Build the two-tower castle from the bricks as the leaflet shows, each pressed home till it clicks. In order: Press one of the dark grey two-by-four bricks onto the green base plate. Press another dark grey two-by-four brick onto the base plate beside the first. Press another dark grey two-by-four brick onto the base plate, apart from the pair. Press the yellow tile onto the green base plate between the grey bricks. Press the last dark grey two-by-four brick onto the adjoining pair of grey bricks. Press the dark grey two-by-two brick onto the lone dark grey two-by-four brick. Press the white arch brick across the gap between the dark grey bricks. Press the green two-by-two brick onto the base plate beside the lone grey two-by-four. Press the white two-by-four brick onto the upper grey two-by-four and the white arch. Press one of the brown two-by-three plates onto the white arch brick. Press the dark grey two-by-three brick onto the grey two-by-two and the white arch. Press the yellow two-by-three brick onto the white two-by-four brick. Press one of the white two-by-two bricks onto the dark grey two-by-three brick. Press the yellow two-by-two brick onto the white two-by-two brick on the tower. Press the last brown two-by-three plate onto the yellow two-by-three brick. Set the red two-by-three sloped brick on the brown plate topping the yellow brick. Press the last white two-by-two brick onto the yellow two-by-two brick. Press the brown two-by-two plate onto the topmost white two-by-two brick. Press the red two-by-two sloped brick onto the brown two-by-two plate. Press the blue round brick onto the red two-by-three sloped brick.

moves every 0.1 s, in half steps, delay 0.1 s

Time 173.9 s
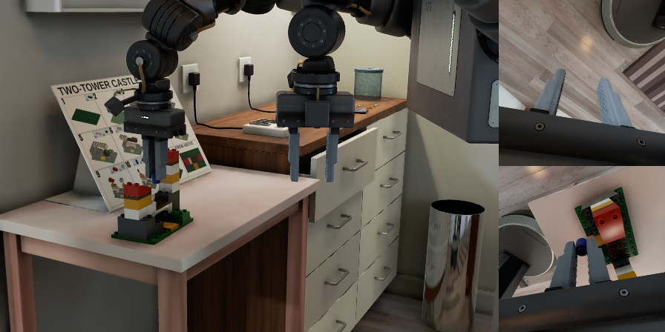C513 R451571549501600500413501549014e502482583 L521557490500600500600500501041e518460436

R462494498501478502500
R478508500500488500500
R489512501500494500500
R496510502
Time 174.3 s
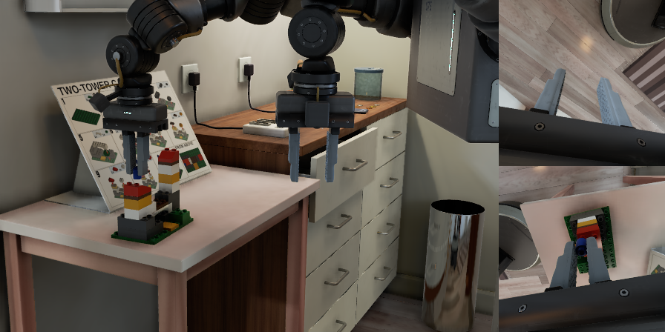C513 R445571549501600500408501539014e503487575 L521557490500600500600500501041e518460436

hold
R500502500
hold
hold
R500506500
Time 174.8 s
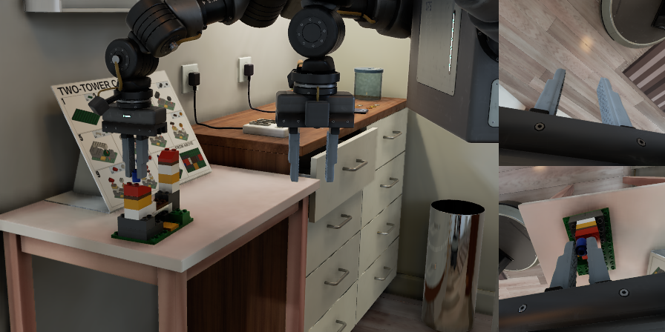C513 R445572549500600500408500539014e503487575 L521557490500600500600500501041e518460436

R500514500
R500516500
R500514500
R500514500
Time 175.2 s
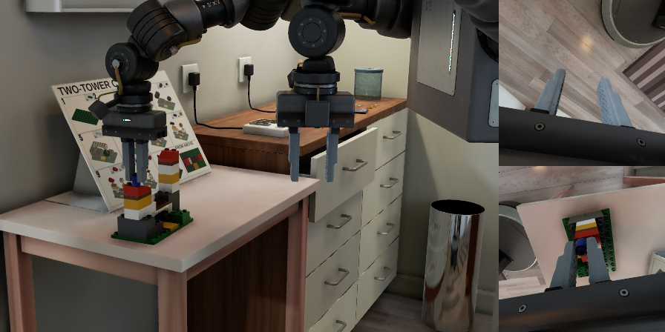C513 R445574549500600500408500539014e503489575 L521557490500600500600500501041e518460436

R500514500
R500516500500500500500
hold
hold
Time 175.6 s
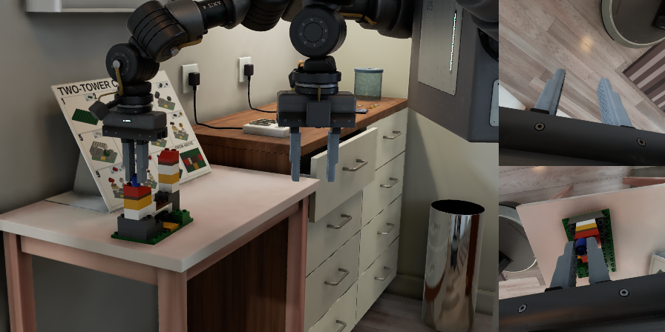C513 R445574549500600500408500540014e503489575 L521557490500600500600500501041e518460436

R500508500
R500502500500500500511
R500500500
hold
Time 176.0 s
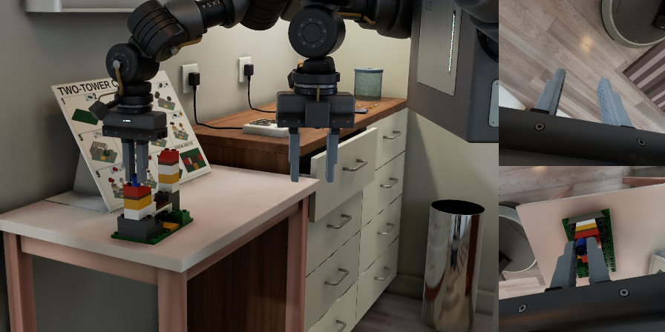C513 R445574549500600500408500539025e503489575 L520557490500600500600500501041e518460436

hold
R503496501
R503480501
R504462498
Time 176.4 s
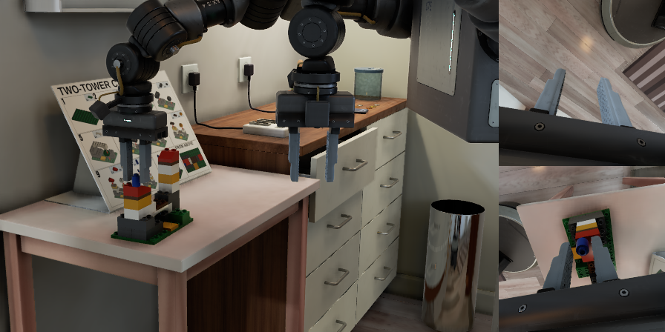C513 R445572549500600500408500539025e503487576 L521557490500600500600500501041e518460435

R517442490
R537430480500500500535
R552422473
R561420471
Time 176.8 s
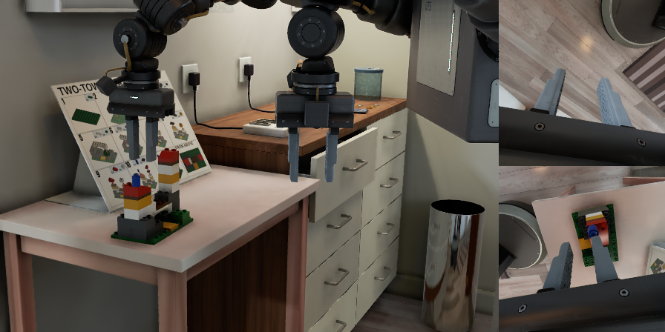C513 R452558545499600500408499540031e504474580 L521557490500600500600500501041e518460435

R565424469
R566426466
R567426464
R567428464e528438502
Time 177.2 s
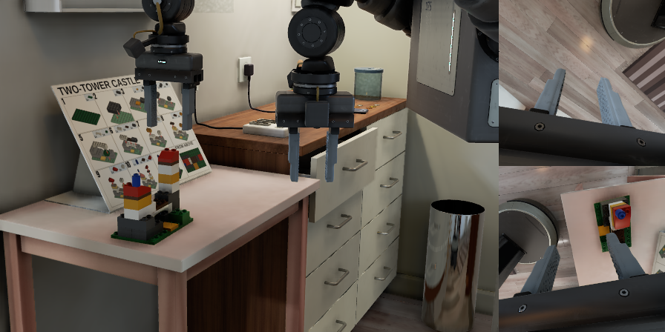C513 R466542538499600500408499539060e507461584 L521557490500600500600500501041e518460435

R561436469e528444498
R553444472e529448495
R539458479e526458494
R528470484e522468496
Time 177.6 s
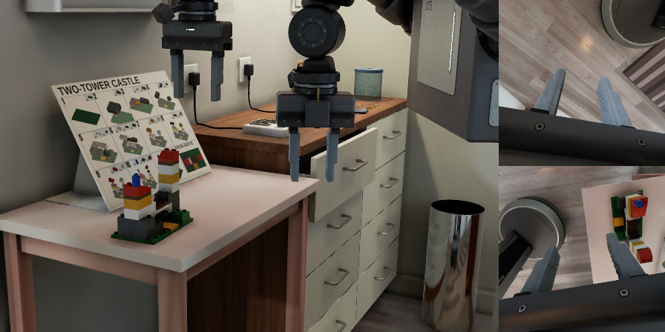C513 R477530532499600500408499539060e513449583 L521557490500600500600500501041e518460436

R514486493
hold
hold
hold
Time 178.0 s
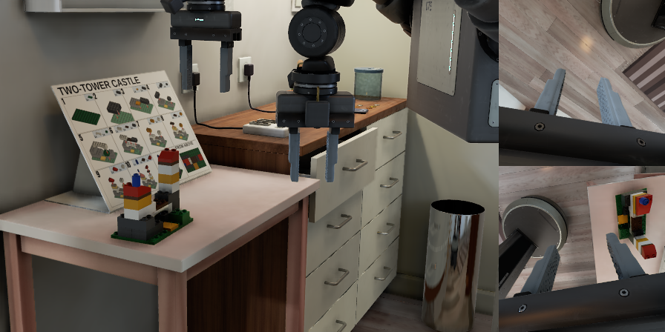C513 R479529531500600500408500540060e515448583 L521557490500600500600500501041e518460436

hold
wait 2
R501500502
hold
hold
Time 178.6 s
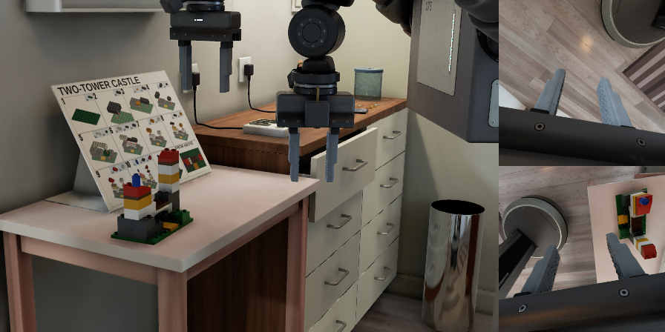C513 R479529531500600500408500540060e515448583 L521557490500600500600500501041e518460436

hold
hold
hold
hold
